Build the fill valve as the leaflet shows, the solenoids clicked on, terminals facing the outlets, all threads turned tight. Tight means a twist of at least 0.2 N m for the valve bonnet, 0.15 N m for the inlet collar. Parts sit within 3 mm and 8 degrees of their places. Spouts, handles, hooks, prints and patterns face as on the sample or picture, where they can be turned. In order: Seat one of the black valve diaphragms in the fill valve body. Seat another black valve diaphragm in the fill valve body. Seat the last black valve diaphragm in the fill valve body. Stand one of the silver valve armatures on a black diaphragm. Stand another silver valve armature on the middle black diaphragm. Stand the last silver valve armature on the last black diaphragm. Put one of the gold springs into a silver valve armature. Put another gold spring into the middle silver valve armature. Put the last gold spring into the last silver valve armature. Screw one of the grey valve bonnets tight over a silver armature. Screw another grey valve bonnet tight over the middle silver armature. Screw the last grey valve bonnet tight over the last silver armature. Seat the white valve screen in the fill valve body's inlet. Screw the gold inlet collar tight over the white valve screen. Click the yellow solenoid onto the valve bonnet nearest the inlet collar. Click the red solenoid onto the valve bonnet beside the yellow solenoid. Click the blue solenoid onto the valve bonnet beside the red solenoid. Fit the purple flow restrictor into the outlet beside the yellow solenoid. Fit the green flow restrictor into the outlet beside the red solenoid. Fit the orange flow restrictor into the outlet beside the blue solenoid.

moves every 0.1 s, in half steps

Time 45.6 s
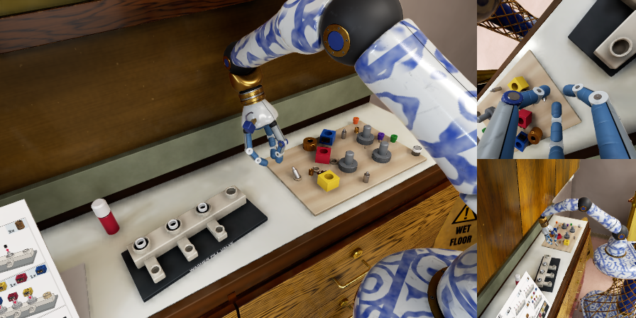C538 R514617396524592470434538564025t500480647i518511647m482510646e538531350

R567528545500516489500
R548530532501510492500
R524528515499506496500
R509520505
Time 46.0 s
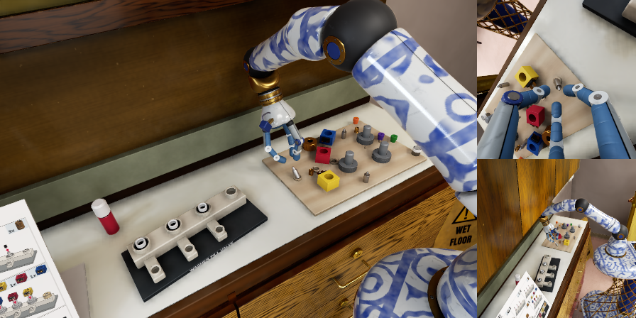C538 R524623403527591467442543569025t500480647i518511647m482510646e540536356

hold
hold
hold
R501510496
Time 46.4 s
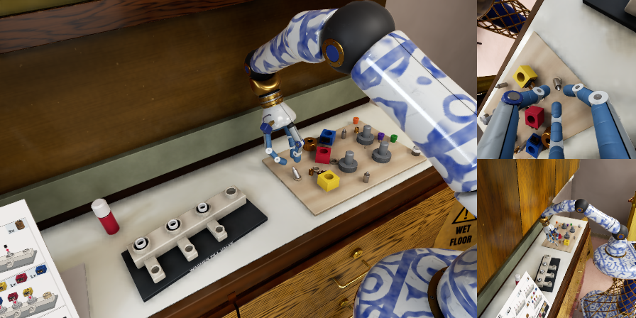C538 R525625403527590467443543570025t500480647i518511647m482510646e540536356

R505524493501502498500
R508530490
R508530488
R508528488
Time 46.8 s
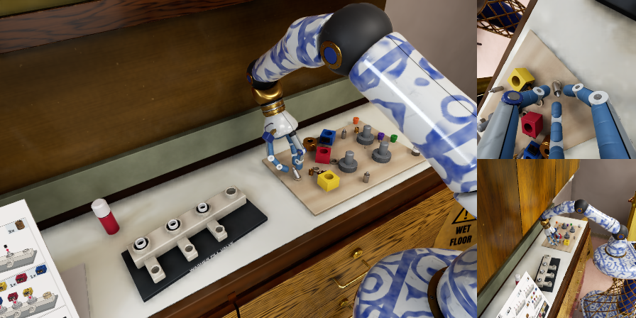C538 R526631401527590467444543570025t500480647i518511647m482510646e539537356

R507522492t500503500i497498500m502499500
R504512495t500505500i495497500m504498500
R501504498t500505500
Rt500505500i495497500m504497500
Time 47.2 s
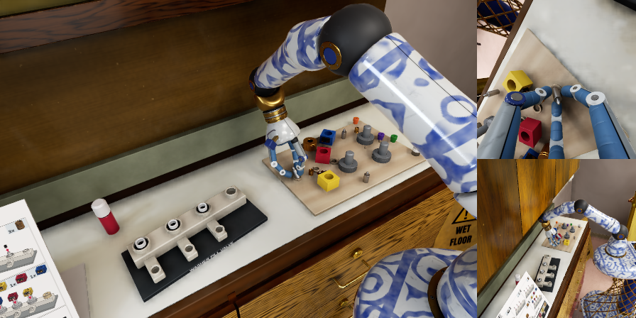C538 R527634400527590467443543570018t500484647i515508647m485509647e539537356

R500500500500498500500t500505500i495497500m504497500
Rt500505500i495497500m504497500
Ri499499499m502499500
R500498500t500504498i494497496m505497497
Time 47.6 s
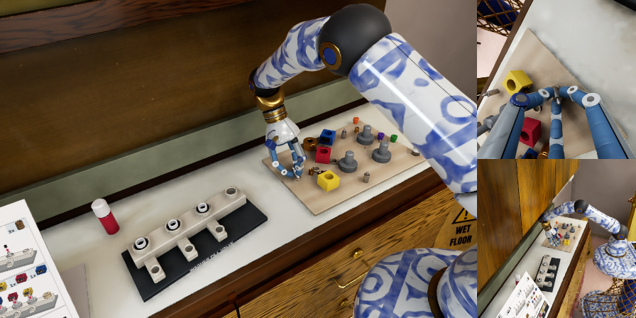C538 R527634400528590467443543570011t500488647i512507648m487507647e539537356

R500488500t500507495i490494493m510495494
R500474500501500503500t500510494i486492492m513493492
R500452500502498505500t500509495
R495436496504496508500
